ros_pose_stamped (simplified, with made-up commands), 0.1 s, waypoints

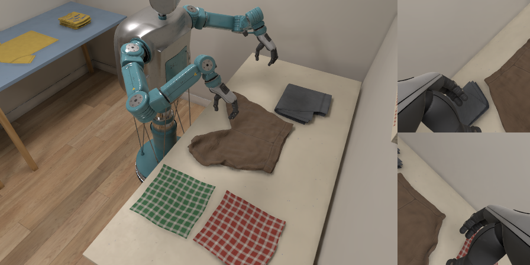R 511 -235 1086, -8 0 -100, 100 0 -8, 52, tips 15 13 124, 21 80 125, 4 80 125. L 512 226 1084, -8 0 -100, -100 0 8, 52, tips 15 -13 124, 21 -81 126, 4 -80 126. Base. Camera 853 -1063 1852, -34 62 -71, 87 49 0
right_pose: {position: {x: 0.5105, y: -0.2352, z: 1.0858}, orientation: {x: -0.708, y: -0.705, z: 0.030, w: 0.030}}
right_gripper: {position: 0.0520}
right_thumb: {thumb_x: 0.0152, thumb_y: 0.0132, thumb_z: 0.1243}
right_index: {index_x: 0.0207, index_y: 0.0800, index_z: 0.1254}
right_middle: {middle_x: 0.0038, middle_y: 0.0804, middle_z: 0.1251}
left_pose: {position: {x: 0.5125, y: 0.2259, z: 1.0836}, orientation: {x: 0.705, y: -0.708, z: -0.029, w: 0.031}}
left_gripper: {position: 0.0521}
left_thumb: {thumb_x: 0.0150, thumb_y: -0.0133, thumb_z: 0.1241}
left_index: {index_x: 0.0209, index_y: -0.0806, index_z: 0.1257}
left_middle: {middle_x: 0.0041, middle_y: -0.0802, middle_z: 0.1255}
base: {forward: 0.0000, left: 0.0000, turn_left: 0.000}

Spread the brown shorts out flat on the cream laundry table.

right_pose: {position: {x: 0.5139, y: -0.2373, z: 1.0834}, orientation: {x: -0.709, y: -0.704, z: 0.029, w: 0.026}}
right_gripper: {position: 0.0518}
right_thumb: {thumb_x: 0.0152, thumb_y: 0.0133, thumb_z: 0.1243}
right_index: {index_x: 0.0207, index_y: 0.0798, index_z: 0.1254}
right_middle: {middle_x: 0.0038, middle_y: 0.0806, middle_z: 0.1251}
left_pose: {position: {x: 0.5158, y: 0.2237, z: 1.0821}, orientation: {x: 0.705, y: -0.708, z: -0.031, w: 0.032}}
left_gripper: {position: 0.0531}
left_thumb: {thumb_x: 0.0149, thumb_y: -0.0124, thumb_z: 0.1249}
left_index: {index_x: 0.0209, index_y: -0.0810, index_z: 0.1252}
left_middle: {middle_x: 0.0042, middle_y: -0.0803, middle_z: 0.1255}
base: {forward: 0.0196, left: -0.0116, turn_left: -0.002}
